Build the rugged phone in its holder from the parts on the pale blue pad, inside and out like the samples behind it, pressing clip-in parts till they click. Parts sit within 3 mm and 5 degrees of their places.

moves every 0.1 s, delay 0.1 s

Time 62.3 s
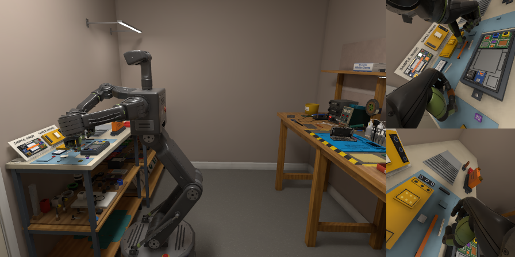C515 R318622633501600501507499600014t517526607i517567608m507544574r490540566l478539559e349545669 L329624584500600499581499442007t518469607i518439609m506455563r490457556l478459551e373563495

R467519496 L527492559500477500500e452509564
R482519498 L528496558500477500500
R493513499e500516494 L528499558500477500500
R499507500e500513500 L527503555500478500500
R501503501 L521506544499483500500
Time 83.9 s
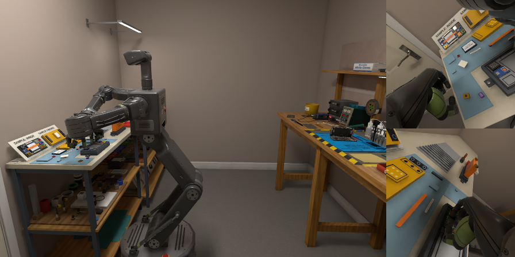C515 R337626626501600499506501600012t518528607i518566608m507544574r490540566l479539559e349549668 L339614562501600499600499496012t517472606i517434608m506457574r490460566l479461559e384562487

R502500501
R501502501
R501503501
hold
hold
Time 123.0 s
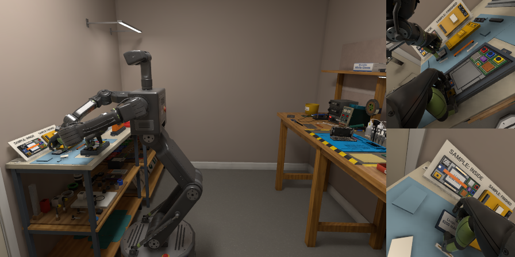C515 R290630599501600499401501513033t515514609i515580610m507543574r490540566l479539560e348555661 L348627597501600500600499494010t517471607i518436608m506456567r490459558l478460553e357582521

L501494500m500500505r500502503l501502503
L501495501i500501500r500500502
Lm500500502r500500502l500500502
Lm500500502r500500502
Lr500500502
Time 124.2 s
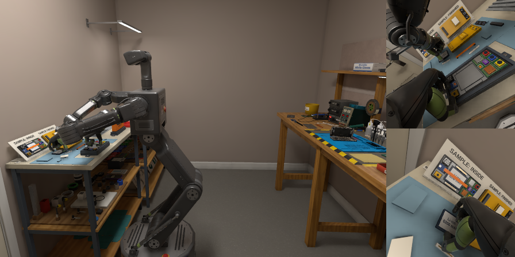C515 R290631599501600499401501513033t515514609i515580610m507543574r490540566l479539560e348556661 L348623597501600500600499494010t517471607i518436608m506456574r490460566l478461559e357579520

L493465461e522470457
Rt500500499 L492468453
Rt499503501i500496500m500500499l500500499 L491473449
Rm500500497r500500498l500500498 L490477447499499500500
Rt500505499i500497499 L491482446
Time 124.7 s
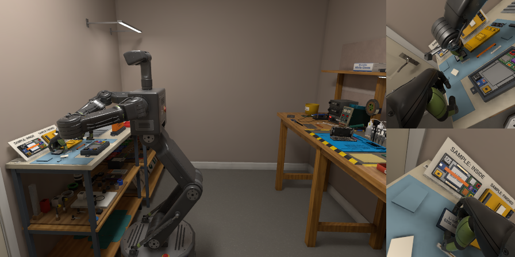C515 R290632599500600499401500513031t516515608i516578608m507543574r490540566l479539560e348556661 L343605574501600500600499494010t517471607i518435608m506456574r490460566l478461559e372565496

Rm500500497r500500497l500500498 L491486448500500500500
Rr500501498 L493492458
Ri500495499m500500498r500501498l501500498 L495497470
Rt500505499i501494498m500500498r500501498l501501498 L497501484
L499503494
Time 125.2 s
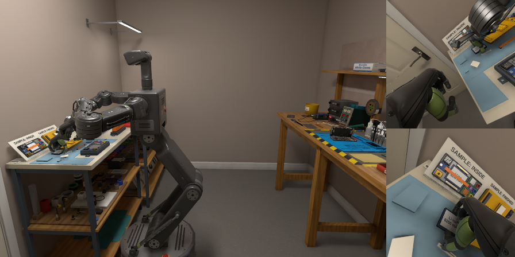C515 R291632598500600499401500513030t516516608i516578608m507544570r490541562l478539557e348556661 L339599549501600500600499495010t517471607i518435608m506456574r490460566l478461559e399560480

Rt500507499i501493498m500500498r500500498l500501498
L501500501
Rt500508499i501492498m500501498r499501498
hold
Rt500510498i501490497m500501498l500500499
R501498501
R501496501t501511498i502489497m500500498r500501498l500501498
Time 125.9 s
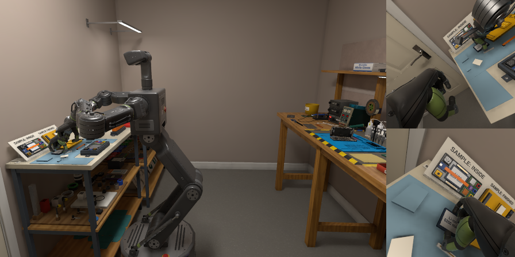C515 R290632599500600499401500513031t516516608i516578608m507545567r490542559l478541554e348556661 L338601547501600500600499495010t517471607i518435608m506456574r490460566l478461559e401560479

R501493501
R502490501t501513497i502488496m500500498
R505486502
R510483503
R524482505
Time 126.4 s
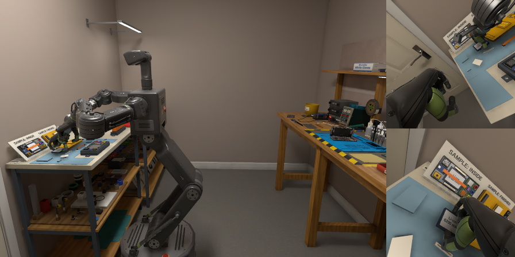C515 R291629599500600500401500513031t516516608i516578608m507545564r490543557l478542552e348554662 L338601547501600500600499495010t517471607i518435608m506456574r490460566l478461559e401560479

R537481508500499500500m500500499r500500499l500500499
R547484511500498499500
R553489512500497499500
R555494512500497500500
R555497513500498500500
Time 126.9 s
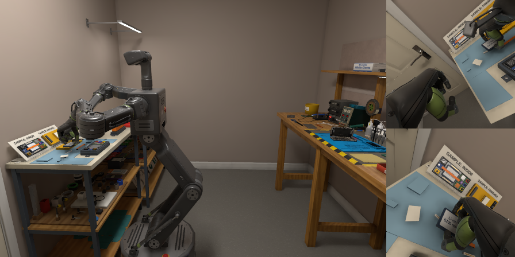C515 R311621603500600499400500510031t516516608i516578608m507545563r490543556l478542551e349544672 L339601547501600500600499495010t517471607i518435608m506456574r490460566l478461559e401560479

R554501513500498499500
R552504512500498499500
R542506509500498499500
R529507506
R516507504
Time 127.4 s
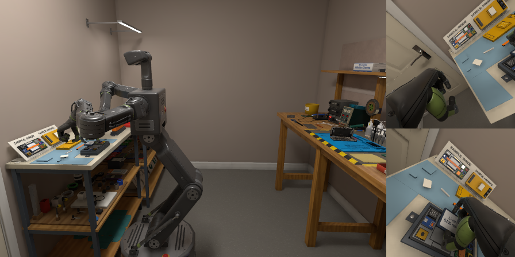C515 R337621609500600499400500506031t516516608i516578608m507545563r490543556l478542551e351542678 L338601547501600500600499495010t517471607i518435608m506456574r490460566l478461559e401560479

R507505502
R502502501
hold
hold
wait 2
R502500501500498500500
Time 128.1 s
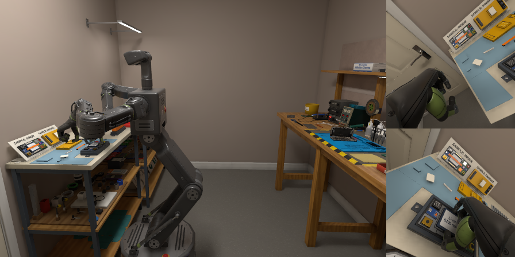C515 R342624610500600499400501505031t516516608i516578608m507545563r490543556l478542551e350544677 L338601547501600500600499495010t517471607i518435608m506456574r490460566l478461559e401560479

R502501501
R501502501500499500500
R501502500
R501502500
R501501501t500510498i501491498
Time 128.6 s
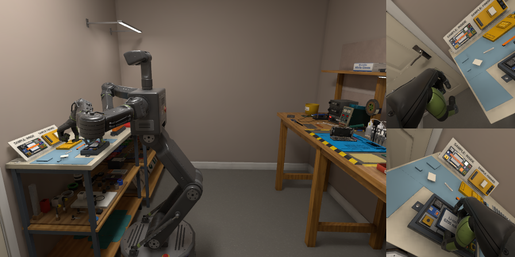C515 R342625610501600499400501503031t516516608i516578608m507545563r490543556l478542551e350545677 L338601547501600500600499495010t517471607i518435608m506456574r490460566l478461559e401560479

Rt500503499i500497499
Rt500499502i500501502
R501497501t500496505i500503505
R501495501t500494508i500505508
R501495501
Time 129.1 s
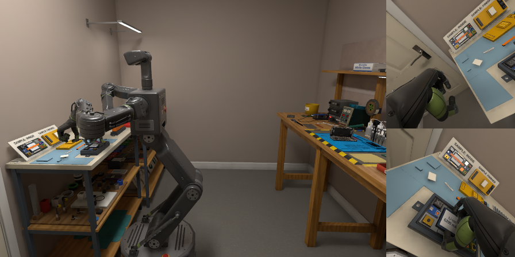C515 R342626610501600499400501503032t516515610i516580610m507545563r490543556l478542551e350545677 L338601547501600500600499495010t517471607i518435608m506456574r490460566l478461559e401560479

R501495501t499497503m500499504r500499502l501498502
R501492501i499501501m500498507r500498506l501498503
R501490501m500499509l501498506
R501493501r500499503
Rm499501504r500500502
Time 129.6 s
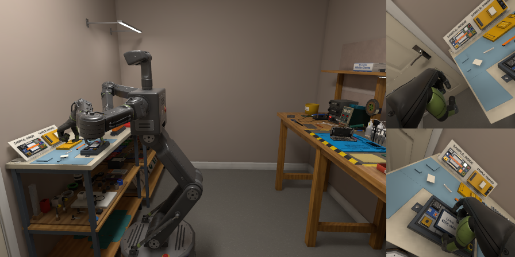C515 R342622610501600499400501503039t515510616i515584617m507543569r490541561l478540554e351543678 L338601547501600500600499495010t517471607i518435608m506456574r490460566l478461559e401560479

Rm499500502r500500502l500500502
Rm500500502
Rm500500501r500500502l500500502
Rr500500502
R501498501r500500502
R499495503500505500500
R495493506500511500500t500502496i501496494
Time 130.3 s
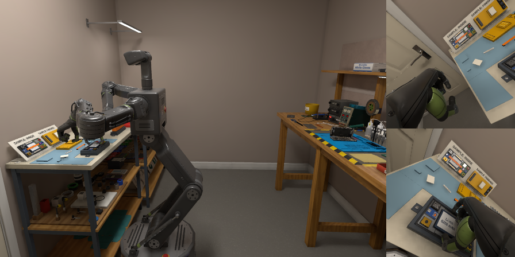C515 R342622610501600499400501503039t515510616i515584617m506543574r490540565l478539559e351542678 L338601547501600500600499495010t517471607i518435608m506456574r490460566l478461559e401560479

R490493511500520500500t500503499i501498500
R487494515500527500500t500507499i501493499m500500498r500500499l501500499
R485496517500532500500t500502498i499500500m500500501r500499500l501500500
R484498518500535500500t500505499i500494497m500500499r500500499l501500499
R483500518500536501500t501509498i501491496m500500497r500500497l500500497
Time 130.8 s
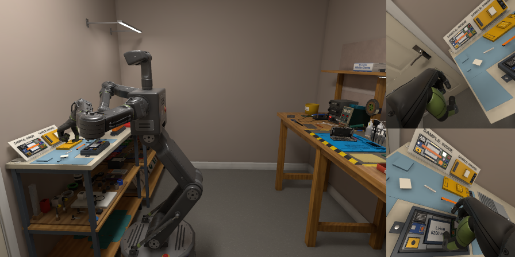C515 R337619615501600499407501537032t515514614i516579615m506544573r490540565l479539559e350543677 L338601547501600500600499495010t517471607i518435608m506456574r490460566l478461559e401560479

R483502519501536501500t500498498i500502497m500500501r500500501l500500501
R483504519501536500500t500499499i500502500m500500501r500500501l500500501
R483506519500535500500t500502498i500498499m500500499r500501499l500500499
R483510519500535500500t500497499i500503500m500500501r500500501l500500501
R484513518500533500500t500496499e498507490
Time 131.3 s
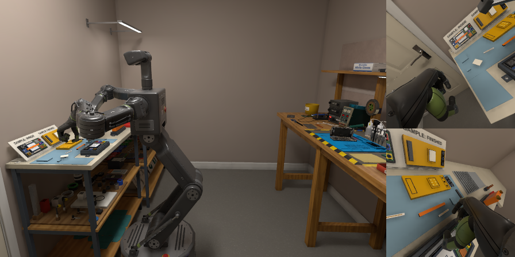C515 R326621626500600499457501590028t515517611i516577612m506543573r490540565l479539559e349549674 L338601547501600500600499495010t517471607i518435608m506456574r490460566l478461559e401560480

R488515514500526500500i499506500e498503488
R492515509500518500500
R496513506500509500500
R499508503500503501500
hold
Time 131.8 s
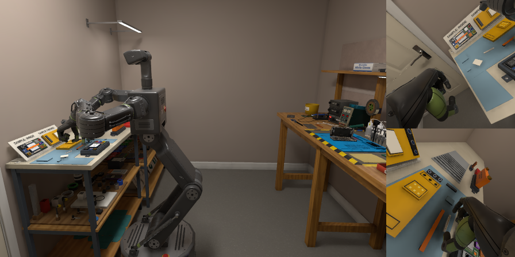C515 R320629632501600499499501600034t515513610i515581611m506543574r490540566l479539560e348553671 L338601547501600500600499495010t517471607i518435608m506456574r490460566l478461559e401559479

hold
hold
hold
hold
R501502501500499499500
R502505501500498499500
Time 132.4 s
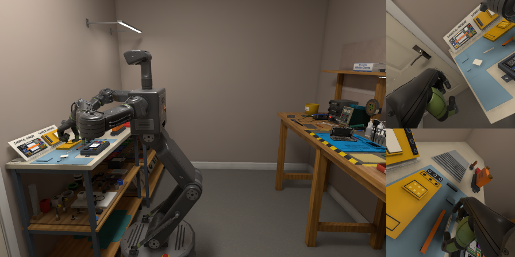C515 R320630632500600499499501600034t515513610i515581611m506543574r490540566l479539560e348554671 L338601547501600500600499495010t517471607i518435608m506456574r490460566l478461559e401560479

R502505501
R501504501
hold
hold
Rt501505496i501495496
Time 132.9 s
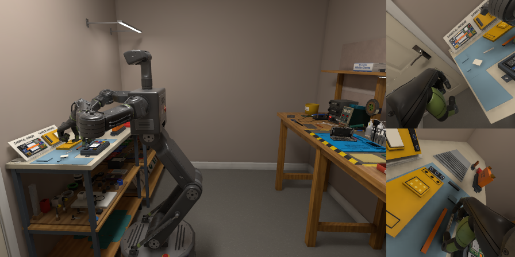C515 R320632632501600499498501600034t515513610i515581611m506543574r490540566l479539560e348555670 L338601547501600500600499495010t517471607i518435608m506456574r490460566l478461559e401560479

hold
R501500501i501496497
Rt501505499i501495500
Rt499502500i500498500
Rt500504499i501495499m500500498r500500498l500500498
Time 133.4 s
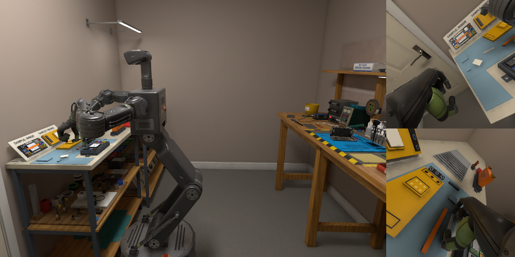C515 R320633632501600499498501600028t517517607i516577608m506543574r490540566l479539560e348555670 L338601547501600500600499495010t517471607i518435608m506456574r490460566l478461559e401560479

Rt500507498i501493497m500500497r500500497l501500497
Rm500500497
Rm500500497r500500497l501501497
R501499501i501492498m500500497r500500497
Rm500500497l500500498
Rm500500497r500500497l500500498
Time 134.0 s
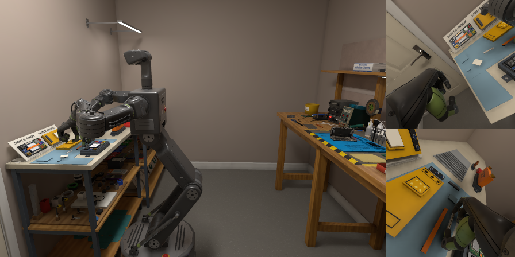C515 R320633632501600499498501600027t517518607i516577608m506543570r490540562l479540556e348555670 L338601547501600500600499495010t517471607i518435608m506456574r490460566l478461559e401560479

hold
Rm500500497r500501497l500501498
R501496501
R501493500m500500497r500501498l500501498
R502488499
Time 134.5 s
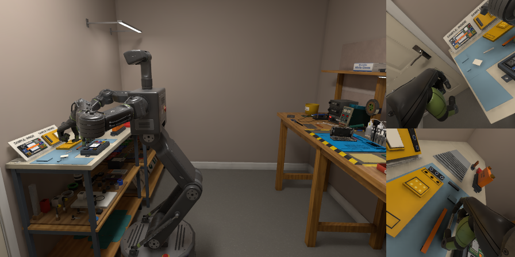C515 R320632632501600499498501600027t517518607i516578608m506543566r490541558l479540553e348555670 L338601547501600500600499495010t517471607i518435608m506456574r490460566l478461559e401560479

R505484496
R511480486500501500500m500501499r499501499l500501499
R518480475e500488480
R523485467500502500500e500492472
R526493464500502500500m500501499r500502499e500506472
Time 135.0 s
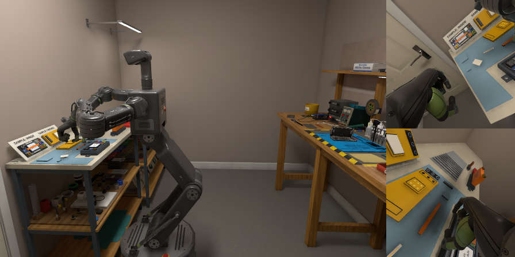C515 R324624626500600499498501600027t517519607i516578608m506544563r490542557l478542551e348550666 L338601548501600500600499495010t517471607i518435608m506456574r490460566l478461559e401560479

R521500470500502500500e500517478
R515506480e500522485
R508506491499501500500e500517493
R504504497e500510497
R502502500e500505498
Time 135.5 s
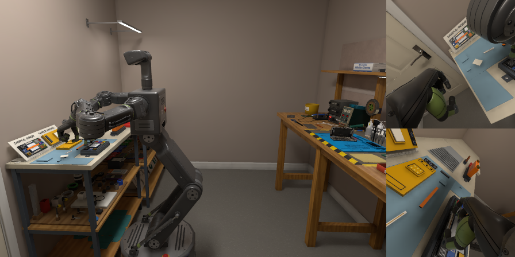C515 R333624612501600499501501600028t517518607i516578608m506545563r490543556l478542551e348557657 L338601547501600500600499495010t517471607i518435608m506456574r490460566l478461559e401560480

Re500502498
Le501496500
hold
hold
hold
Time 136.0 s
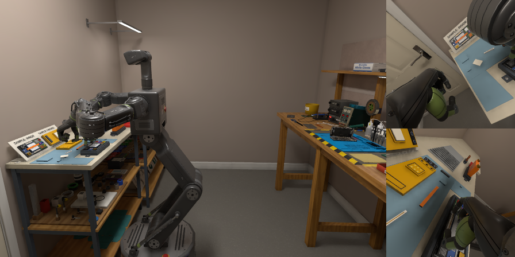C515 R334625611501600499502501600028t517518607i516578608m506545563r490543556l478542551e348558657 L338600547501600500600499495010t517471607i518435608m506456574r490460566l478461559e401559480

hold
R501499502e500506501
R500501502e500510501
R500502501500499500500e500510500
R500502501e500509500 Le501499501
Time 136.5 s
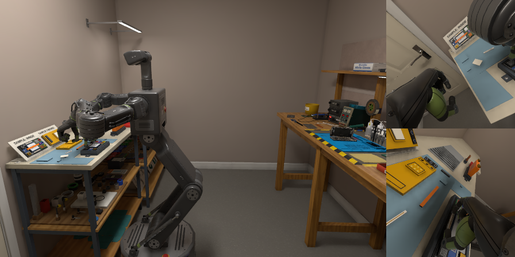C515 R333625612501600499501501600028t517519607i516578608m506545563r490543556l478542551e348560657 L338601547501600500600499495010t517471607i518435608m506456574r490460566l478461559e401560479

R501503501
R501503501
hold
Rt499504499i501494498
Rt499501500i500498500
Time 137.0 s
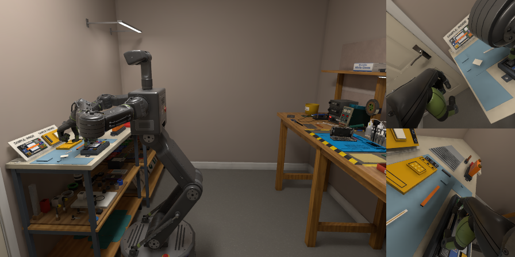C515 R333626612501600499501501600028t517518607i516577608m506545563r490543556l478542551e349562657 L339601547501600500600499495010t517471607i518435608m506456574r490460566l478461559e401559479

Rt500499500i500501500
R501498501
R501496501
R501495501t500499500m500500501r500499501l500500501
R502495501m500499505r500498504l501498503
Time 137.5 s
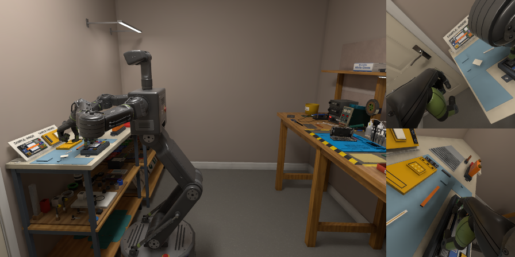C515 R333626612501600499501501600029t517517607i516578608m506545563r490543556l478542551e349562658 L338601547501600500600499495010t517471607i518435608m506456574r490460566l478461559e401560480

Rt499499500i500499500m500498507r500499503l501497504
R501498501m500498508r500498506l500499503
Rm500500506r500500504l500499502
Rm500500504r500500504l500500502
Rm500500503r500500502
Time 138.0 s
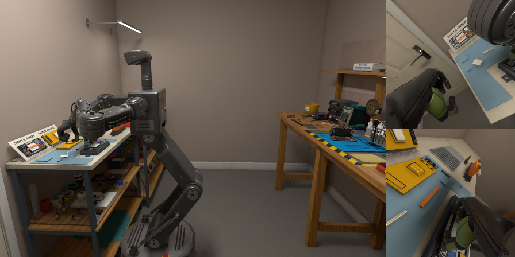C515 R333625612501600499501501600029t516516607i516577608m506543572r490541562l478540555e348562658 L338601547501600500600499495010t517471607i518435608m506456574r490460566l478461559e401559479

Rm500500502r500500502l500500502
R501497501r500500502 L501500502t499505500i499494500
R500489503500498501500r500500502l501500502 L498505506500504500500t498514503i497484503
R497480507500495501500e498482506 L495510512500510500500
R490473519500485500500r500499501l501500502e500461517 L489512521500520500500t498511503i498490502
R483470532500474500500e504444530 L484512529500528500500t499505501
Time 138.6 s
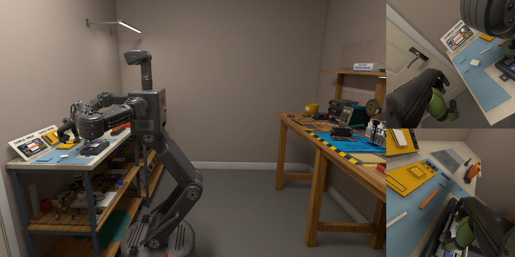C515 R333621613500600499497501600029t516516607i516577608m506543574r490541566l479539558e348558659 L337603550501600500599499488028t516482609i516423611m506456574r490460566l478461559e399560480

R478475542500466500500e510443540 L480512536500533500500
R476483546500463500500e513461549 L479510539500535501500
R475491546500462500500e516479558 L478509539501536501500
R477497544500463500500e517497559 L478509538501537501500
R482502535501470500500e516505550 L478510538500537501500
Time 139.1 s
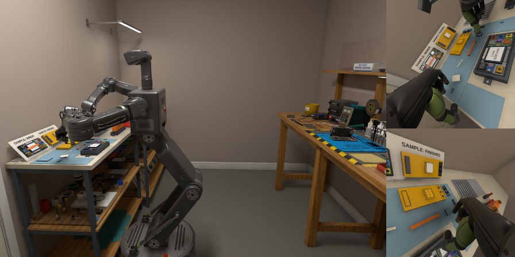C515 R320610634500600499440501580029t516516607i516577608m506543574r490540566l479539560e354535683 L326610568502600499574498433034t515487610i515419611m506456574r490460566l478461559e384565488

R488505525501478500500 L478511538500537501500
R493506514500488500500 L478513537500537501500
R497504506500495501500 L478515537501537501500
R500502502 L478520537501536501500
R501500501500500500500 L479524535500534501500
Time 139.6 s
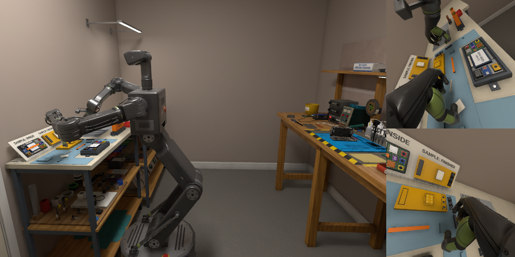C515 R313612646500600500416500554029t516516607i516577608m506543574r490540566l479539560e359537700 L313617589501600499513499401034t515487610i515419611m506456574r490460566l478461559e362572508

L486525526500526501500
R502499500 L493523516501515501500
L497516506500507501500
L499508500
hold
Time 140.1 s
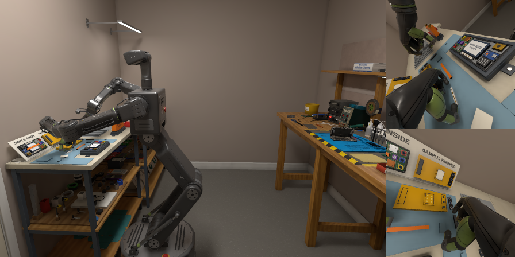C515 R313613646500600499416500554029t516516607i516577608m506543574r490540566l479539560e359537700 L306629602501600500473500404034t515487610i515419611m506456574r490460566l478461559e352579530

hold
L501499500
hold
hold
R501499500
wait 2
R501499499
hold
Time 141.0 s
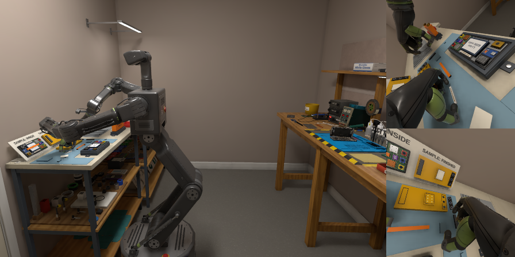C515 R313613646500600500416500554029t516516607i516577608m506543574r490540566l479539560e359537700 L306630601501600500473500404034t515487610i515419611m506456574r490460566l478461559e352579530

L502498499
hold
L501499500
L500501500
L501504500
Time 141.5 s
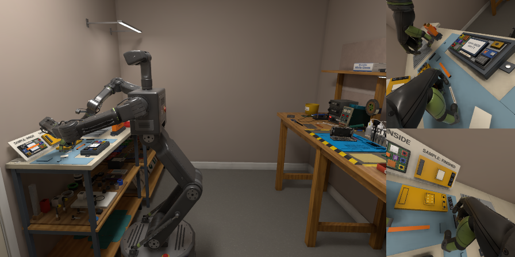C515 R313613645500600500416500554029t516516607i516577608m506543574r490540566l479539560e359537700 L306630601501600500473500404034t515487610i515419611m506456574r490460566l478461559e352579530

L501505500
L501505500
L501504500
hold
hold
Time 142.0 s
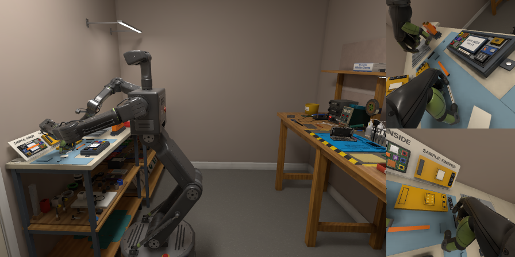C515 R313613645500600500416500554029t516516607i516577608m506543574r490540566l479539560e359537700 L306633601501600500473500404034t515487610i515419611m506456574r490460566l478461559e353581530

Lt501495496i501505496
hold
Lt501496497i501504497
Lt501495499i501505500
Lt500498500i500502500
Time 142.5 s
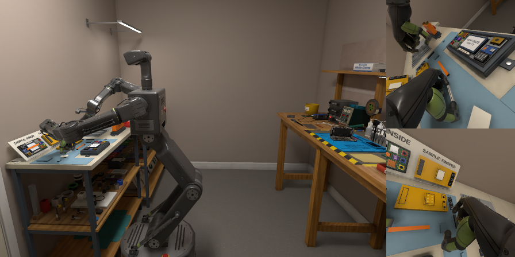C515 R313613646500600499416500554029t516516607i516577608m506543574r490540566l479539560e359537700 L306633601501600500473500404028t516483607i516423608m506456574r490460566l478461559e353581530

Lt500496499i501505499m500500498r500500498l501500499
Lt500493498i501507497m500500497r500500497l501500497
Lm500500497
Lm500500497r500500497
Lm500500497r500500497l500500498
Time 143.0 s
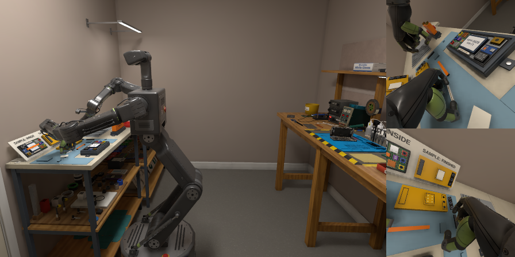C515 R313613646500600499416500554029t516516607i516577608m506543574r490540566l479539560e359537700 L306633601501600500473500404027t517482607i516423608m506456572r490460563l479461557e353581530

Lm500500497l501500498
Lm500500497r500500497l501499498
Lm500500497l500499498
R501498501 Lm500500497r500500497l500500498
R501494505 L501496499m500500497r499499497l500500498
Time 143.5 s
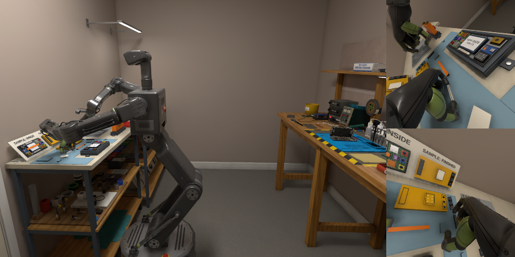C515 R313613646500600500416500554029t516516607i516577608m506543574r490540566l479539560e359537700 L306633601501600500473500404027t517482607i516423608m506456567r491460559l479460554e353581530

R502490510 L502492500
R503495516 L505486501m500499498l500499499e499492497
R503502518 L511481502500499500500e500490492
R502505512 L525477505500496500500e504490482
R501504504 L541477509500494500500m500500499r500498499l500499499
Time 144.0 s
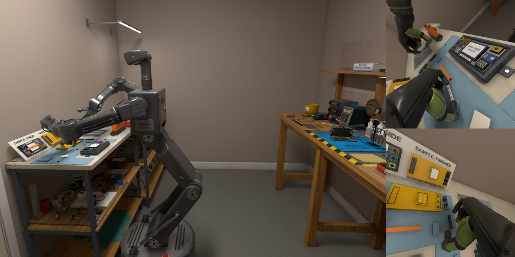C515 R314612653500600499416500554029t516516607i516577608m506543574r490540566l479539560e363536706 L309627602501600499474500403028t517482607i516423608m506455563r490459557l478459552e353578528

R501502500 L553481511500494500500
L559488513501493500500
L562495514501492500500
L559499514500493499500e507499487
L547503512500494499500
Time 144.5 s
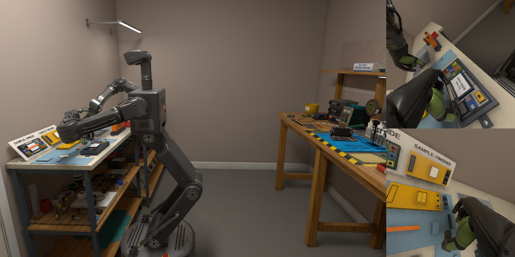C515 R314613653500600499416500554029t516516607i516577608m506543574r490540566l479539560e363537706 L335620608499600500486500401028t517482607i516423608m506455563r490457556l478458551e358576515

L533506508500496499500
L519507504500498499500
L508505501
L503502500
hold
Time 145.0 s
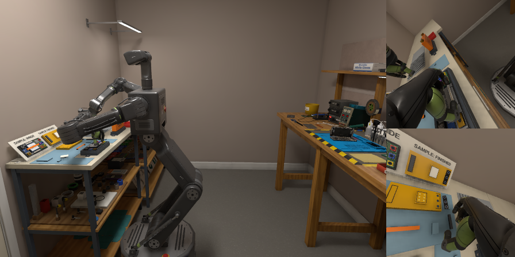C515 R314613653500600499416500554029t516516607i516577608m506543574r490540566l479539560e363537706 L351624611500600500493500400028t517482607i516423608m506455563r490457556l478458551e360577513

hold
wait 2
L500502500
L500504500
L501506500
L501506500
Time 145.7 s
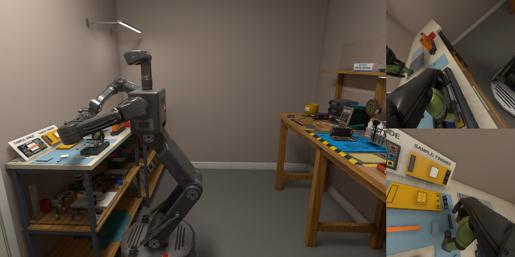C515 R314613653500600500416500554029t516516607i516577608m506543574r490540566l479539560e363537706 L351625611500600500492500400028t517482607i516423608m506455563r490457556l478458551e360578514

L501505500
L501504500
hold
L501501500t499496499i501506499
Lt499499500i500502500
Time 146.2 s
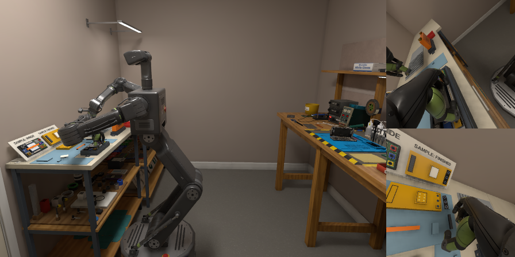C515 R314613653500600500416500554029t516516607i516577608m506543574r490540566l479539560e363537706 L351627611500600500492500400028t517482607i516423608m506455563r490457556l478458551e360579514

L501500500t500501500i500499500
L501498500
L501496499
L501495500t500501500m500500502r500501501l500501501
L501495500m500501506r500503503
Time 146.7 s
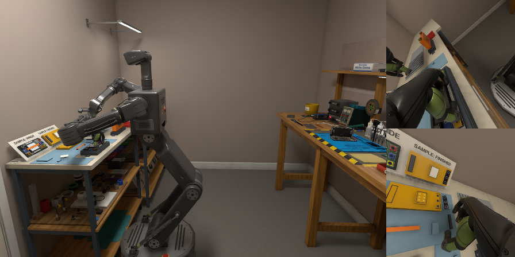C515 R314613653500600499416500554029t516516607i516577608m506543574r490540566l479539560e363537706 L351627611500600500492500400029t517483607i516422608m506455563r490457556l478458551e360579514

Lr500502506l501502505
Lm500500506r500501504l501501503
Lm500500506r500500503
Lr500500502l500501504
Lm500500503
